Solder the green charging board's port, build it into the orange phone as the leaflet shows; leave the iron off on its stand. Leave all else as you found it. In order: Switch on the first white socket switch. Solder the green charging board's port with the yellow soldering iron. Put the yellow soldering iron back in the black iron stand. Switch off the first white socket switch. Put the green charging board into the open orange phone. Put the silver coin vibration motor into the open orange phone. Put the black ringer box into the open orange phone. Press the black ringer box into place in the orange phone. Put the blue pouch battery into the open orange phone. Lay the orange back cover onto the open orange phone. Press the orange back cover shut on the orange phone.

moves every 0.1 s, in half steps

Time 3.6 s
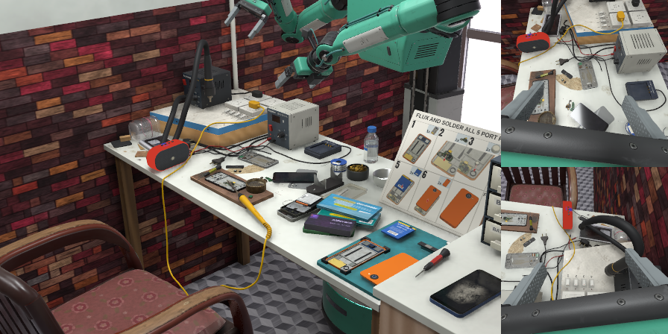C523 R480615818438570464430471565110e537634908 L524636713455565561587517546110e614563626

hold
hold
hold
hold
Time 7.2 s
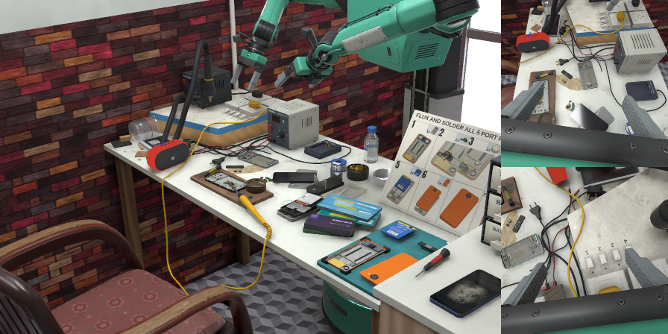C523 R481667815457586474449500586110e529595915 L524636714455565561587517546110e613562626

hold
R503500502
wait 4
R503496499
hold
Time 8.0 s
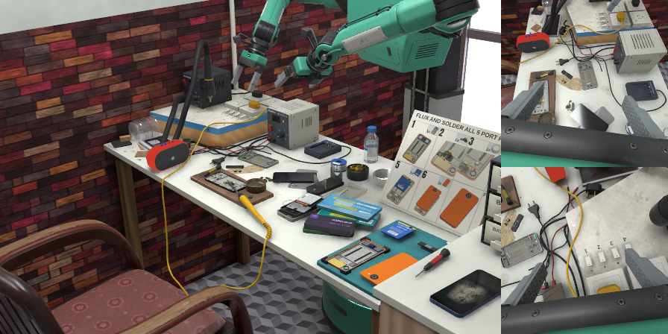C523 R481667815457587474449500586110e530595915 L524636714455565561587517546110e613562626

R504496500
hold
hold
R501508498500500500481
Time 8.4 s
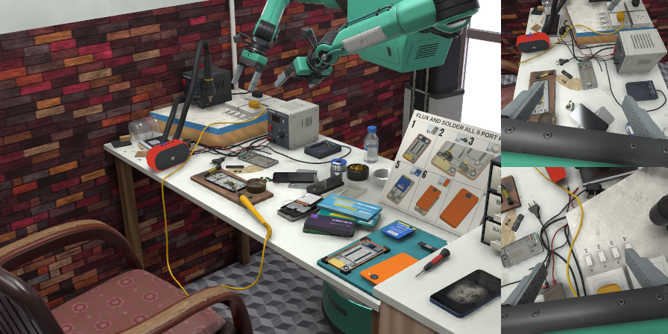C523 R481667815457587474449500586110e530594915 L524636714455565561587517546110e613562626

R501520498500500500460
R501526498500500500470
R500530500500500500467
R500530500
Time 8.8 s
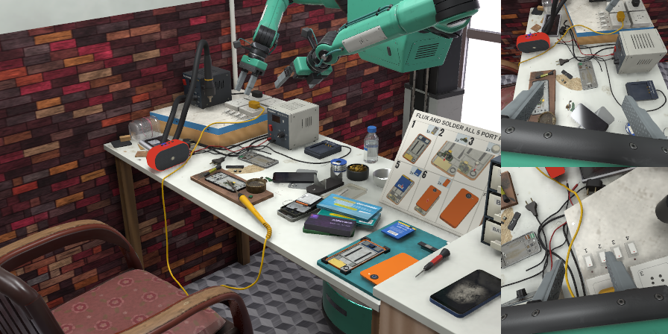C523 R481673815457587474449500586046e528597914 L524636714455565561587517546110e613562626

R500530500500500500472
R501530498
R498530499502500501478
R498526499
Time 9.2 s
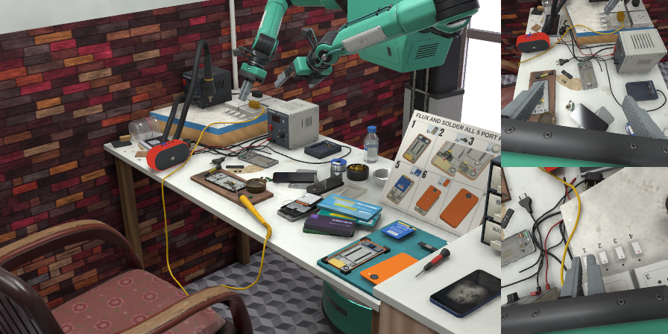C523 R480680815457587475449500586000e526600913 L524636714455565561587517546110e613562626

R501522498
R503512499
hold
hold
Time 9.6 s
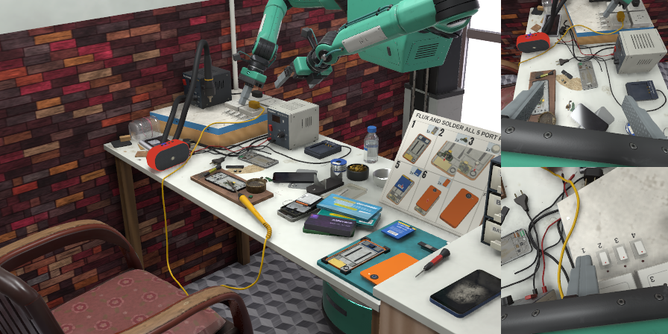C523 R480683815457587475449500586000e526601912 L524636714455565561587517546110e613562626

R504514500
R503532502
R503538502e488512488
R502536501
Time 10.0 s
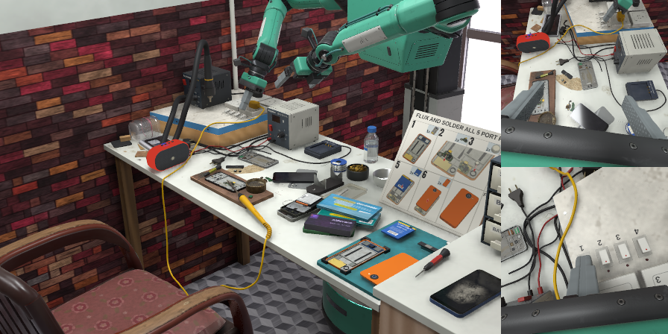C523 R480689815457587475449500586000e525603911 L524636714455565561587517546110e613562626

R503528499
R504522500500502500500
R503510499
R499502497
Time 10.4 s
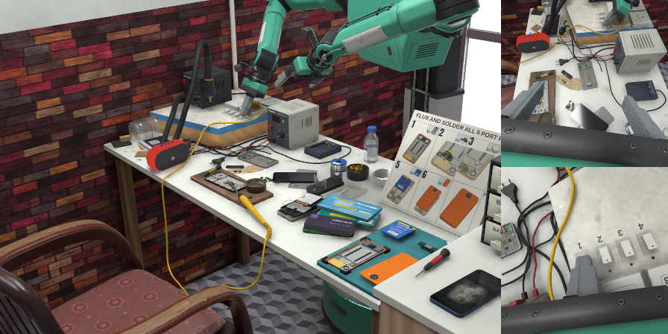C523 R481693815457587475449500586000e524605910 L524636714455565561587517546110e613562626

R499488497
R499470497
R503458499
R503460502
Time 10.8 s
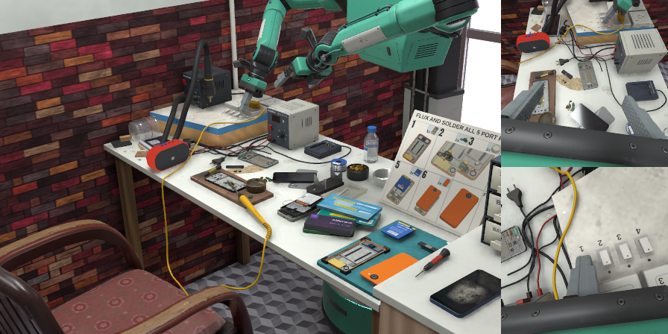C523 R480688815457587475449500586000e525603911 L523636714455565561587517546110e613562626

R504476500
hold
R500498500
hold
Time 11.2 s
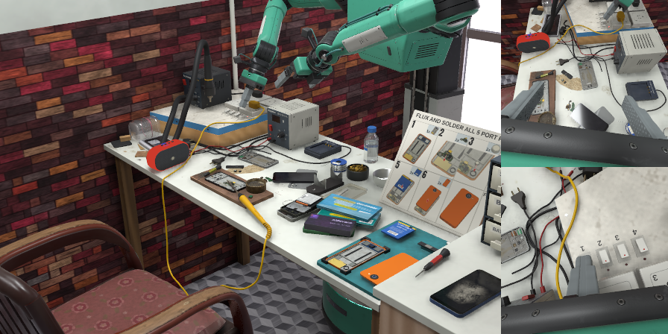C523 R480686815457587475449500586000e525601912 L524636714455565561587517546110e613562626

hold
hold
hold
L497498498497502505500
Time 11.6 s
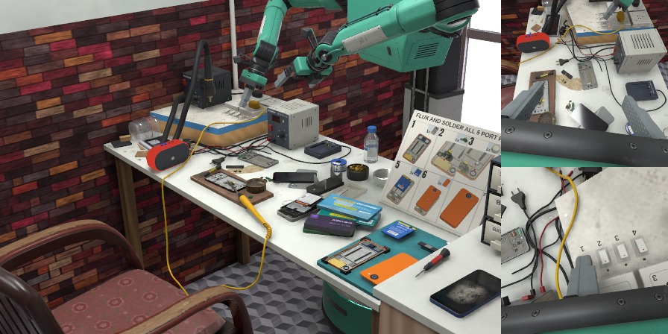C523 R480686815457587475449500586000e525601912 L524636714455565561587517546110e613562626

L489498496494506510500
L481496493490508517500
L474494489487512527500
L464490486482516534500
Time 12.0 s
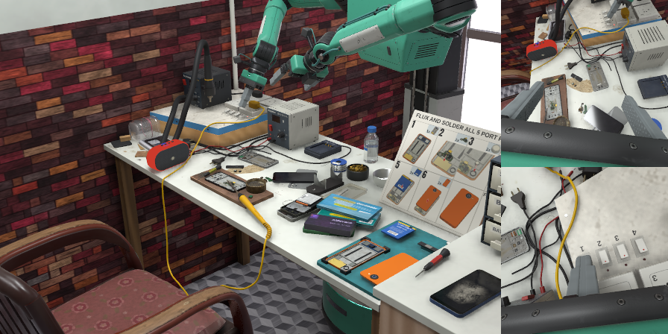C523 R480686815457587475449500586000e525601912 L519636713450563559586532539110e612563626

L456488484477520540500
L452486483473522547500
L446482482469524553500
L441478482461528558500
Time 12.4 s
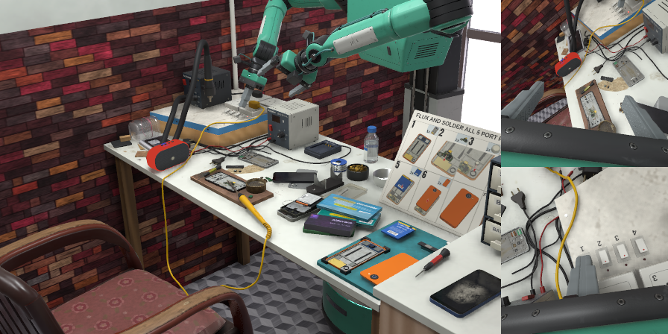C523 R480686815457587475449500586000e525601912 L508633709439556556573566514110e610566626

L438474482455530564500
L438472482452532569500e481524501
L440468483446534573500e482536499
L442466484441536577500
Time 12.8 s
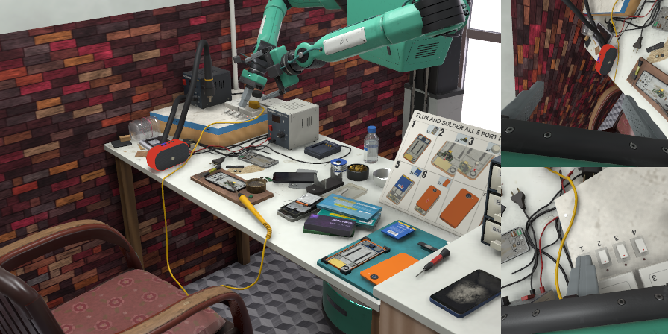C523 R480686815457587475449500586000e525601912 L493627705427542554529591469110e605570627

L446464489437536579500
L451466492434536582500e480534502
L459472495428536583500e479528504
L466476499424536585500e475530506
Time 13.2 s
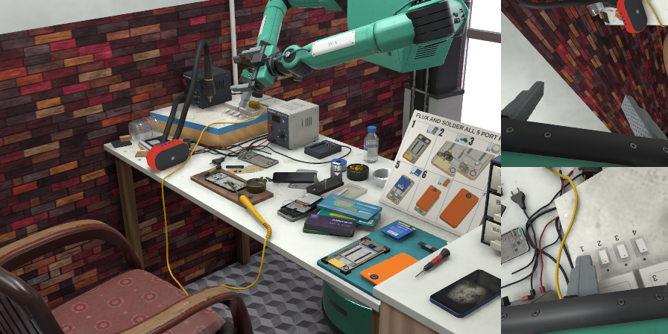C523 R480686815457587475449500586000e525601912 L482620703423524559463559428110e601576627

L472482500422536589500e475536506
R503498499 L478492501421534588500
L485502503419534587500
L492516502417536586500
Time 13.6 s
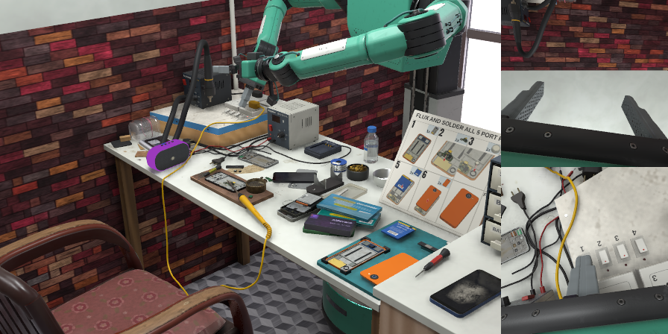C523 R480686815457587475449500586000e525601912 L476618703429513569431473433110e596583629

L497528501418538584500
L499540497419538582500
Re497500498 L502550492420538581500e483546509
L505562487422540577500e485550510
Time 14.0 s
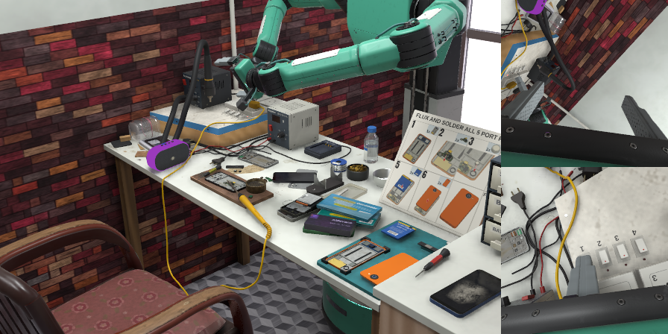C523 R480685815457587475449500586000e525601912 L475627703441519579459409492110e592591630

L508572479423542571500e484542511
L508578475427542566500e487536511
L509582468431542559500e487532511
L512586463434544554500e486534512
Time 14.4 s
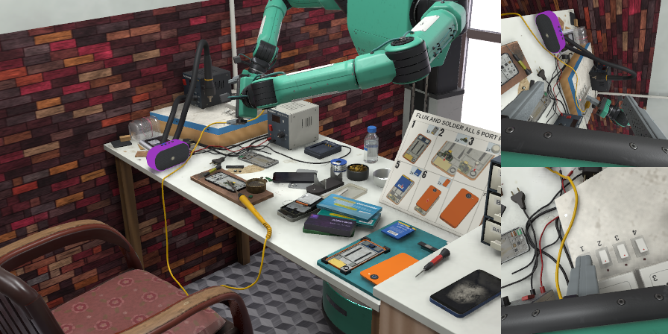C523 R480686815457587475449500586000e525601912 L476645697453538579515415550110e590600632

L513584459438546547500e487534513
L514584453442544540500e487534513
L513580450445542535500e490532513
L516574449448542530500e488526512
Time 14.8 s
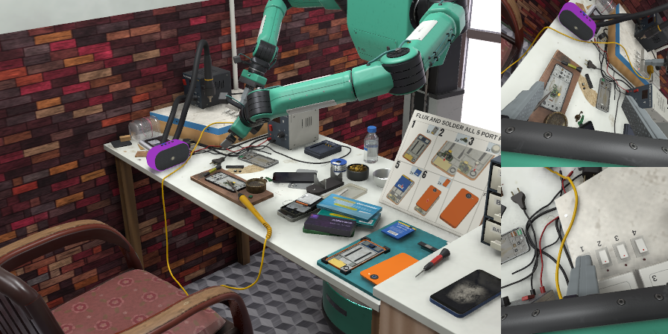C523 R480685815457587475449500586000e525601912 L479664687463560571558455568110e588607635

L518570450454540524500e491524511
L517562452461536519500e491524511
L517554455466532515500e489520510
L517548459469528510500e494520510
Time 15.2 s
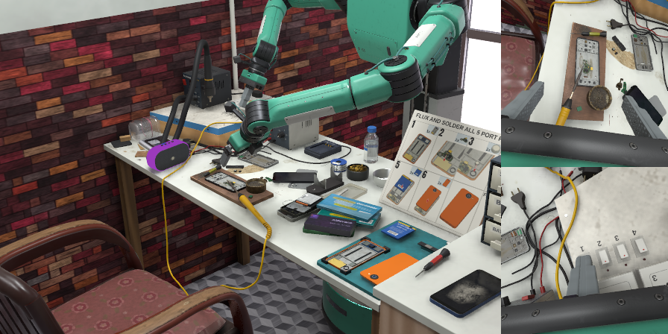C523 R480686815457587475449500586000e525601912 L482679676472576559581486557110e587612636

L515538462474524508500e495518509
L514530469481520505500e495516509
L511522477485516503500
L508514486489512503500
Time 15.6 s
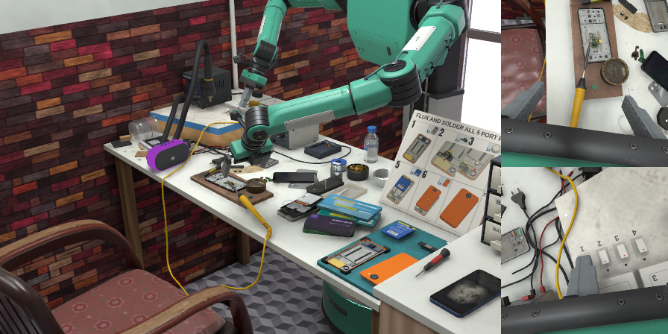C523 R480685815457587475449500586000e525601912 L485686669477584550590498544110e587615638

L505506491495506501500
hold
L503498499
hold
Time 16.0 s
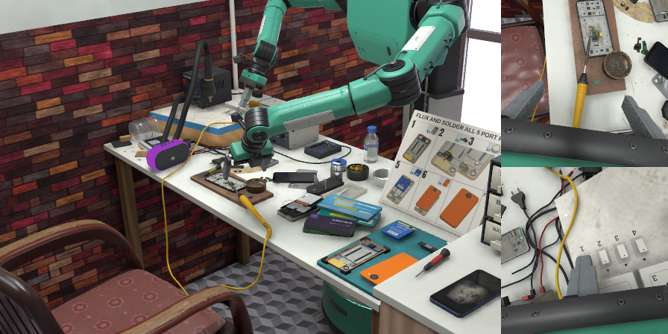C523 R480686815457587475449500586000e525601912 L485687668478585548591500542110e587615638

hold
hold
hold
L504498500
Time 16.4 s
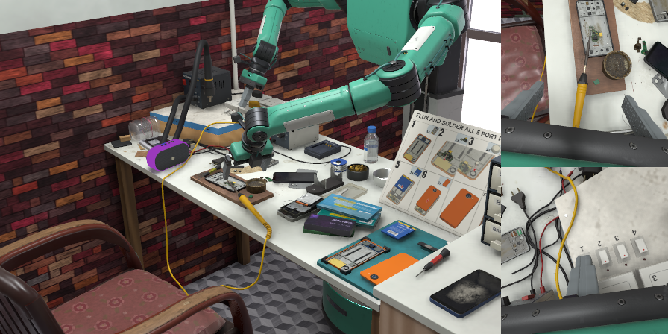C523 R480686815457587475449500586000e525601912 L485687668478585548591499542110e587615638

L504496500
hold
hold
R501496498500500500510 L502500501500500500489
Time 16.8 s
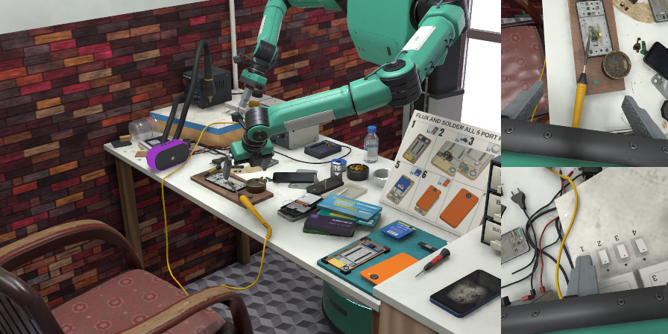C523 R480685815457587475449500586000e525601912 L485687668478585548591499542110e587615637

R496488491500500500507 L503510502
R489476480500500500511 L503520502500500500474
R480460463 L502532504
R474446445500500500510 L502540504499500502479
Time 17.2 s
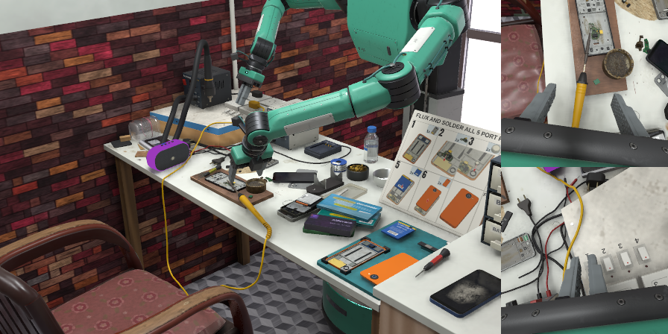C523 R477681811457587475449500586011e522602909 L485691669478585548591499542078e586617639

R473450428 L502544504
R478462415499498502500 L504542505500498500488
R486484406498490503500 L502534504
R495502402497482505500 L503524502
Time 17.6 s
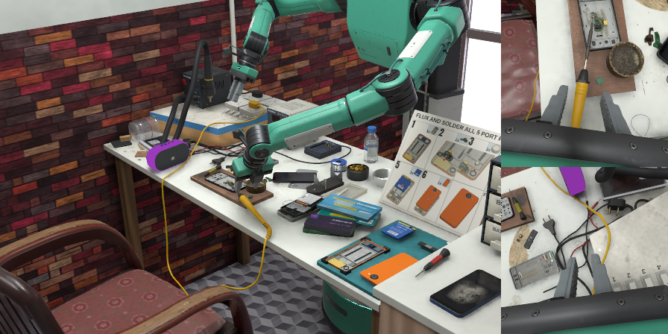C523 R472673792458586473447500585020e511610898 L485701670478585548590500543046e585622641

R504514403497482505500e452540428 L503512502
R508522403497484505500e456540425
R508526403495484504500e463544425
R510530404496484502500e468544423
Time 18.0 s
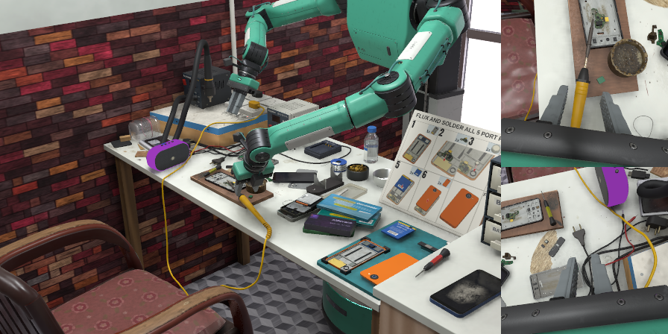C523 R473678770459584465436500577020e502619881 L485703670478585548590500543046e585623642

R511530407497484505500e472540421
R511532407497482505504
R511536409496484502500
R512540412496488502515
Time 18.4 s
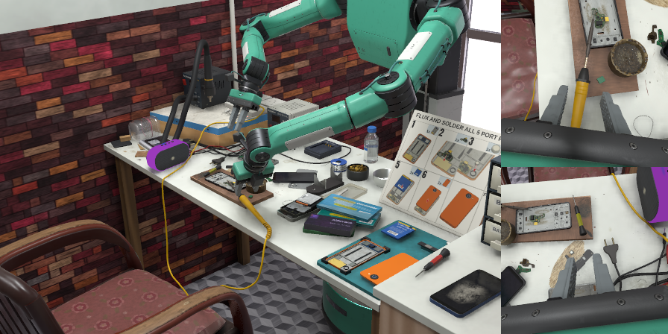C523 R474686749462583459427500568024e497628864 L485703670478585548590500543046e585623642

R513544415498492503500
R513550419499498502516e496538416
R513554426e501536419
R512554435499500502505e508536428
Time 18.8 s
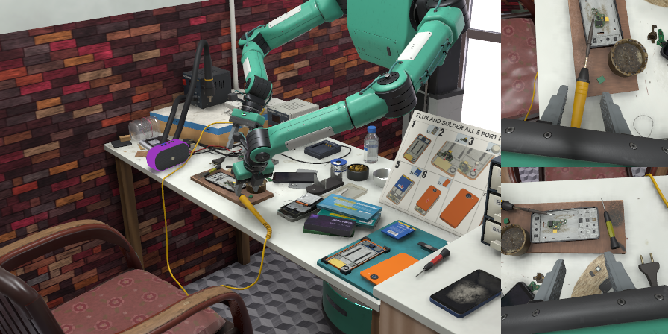C523 R477698731463582457425500566055e496637846 L485703670478585548590500543046e585623642

R509542452
R507524472
R504510489498500499500
hold
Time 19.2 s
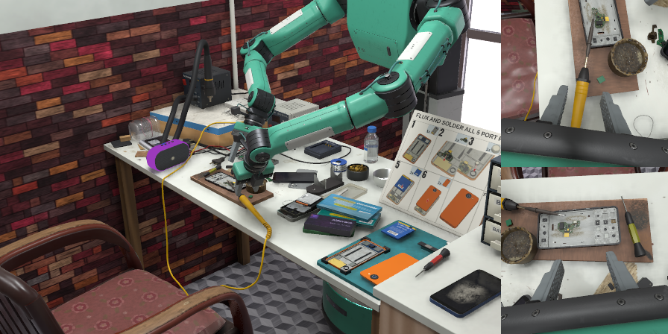C523 R478704723462582456424500565060e498641838 L485703670478585548590500543046e585623642

hold
hold
hold
hold
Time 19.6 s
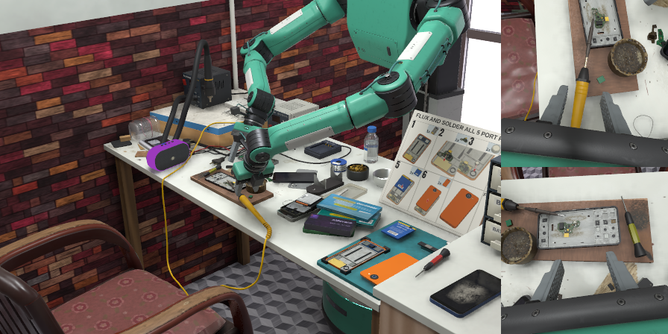C523 R478704723463582456424500565060e498641839 L485703670478585548590500543046e585623642

hold
R501500503
hold
R501498503
